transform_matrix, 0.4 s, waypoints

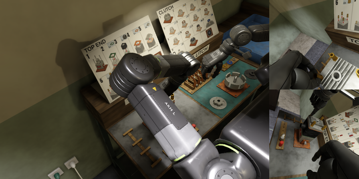R 341 -233 1091, 0 0 -100, 49 87 0, 13, tips 15 27 124, 15 67 125, 6 43 74, -10 40 66, -22 40 59. L 386 40 1083, 0 0 -100, -35 -94 0, 2, tips 15 -34 125, 16 -59 126, 7 -43 74, -10 -40 66, -21 -39 60. Base. Camera -42 435 1787, 58 -37 -72, -62 -78 -10
right matrix: -0.869 0.495 0.000 0.341 0.495 0.869 -0.001 -0.233 -0.001 -0.001 -1.000 1.091; gripper: 0.013; thumb: 0.015 0.027 0.124; index: 0.015 0.067 0.125; middle: 0.006 0.043 0.074; ring: -0.010 0.040 0.066; little: -0.022 0.040 0.059
left matrix: 0.937 -0.350 0.001 0.386 -0.350 -0.937 0.002 0.040 0.000 -0.002 -1.000 1.083; gripper: 0.002; thumb: 0.015 -0.034 0.125; index: 0.016 -0.059 0.126; middle: 0.007 -0.043 0.074; ring: -0.010 -0.040 0.066; little: -0.021 -0.039 0.060
base: 0.000 0.000 0.000

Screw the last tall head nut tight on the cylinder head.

right matrix: -0.869 0.494 0.001 0.341 0.494 0.869 -0.001 -0.233 -0.001 -0.001 -1.000 1.091; index: 0.015 0.067 0.126
left matrix: 0.635 -0.773 0.000 0.387 -0.773 -0.635 0.003 0.040 -0.003 -0.002 -1.000 1.083; gripper: 0.000; thumb: 0.016 -0.050 0.118; index: 0.019 -0.043 0.119; middle: 0.007 -0.043 0.071; ring: -0.010 -0.040 0.063; little: -0.021 -0.039 0.057
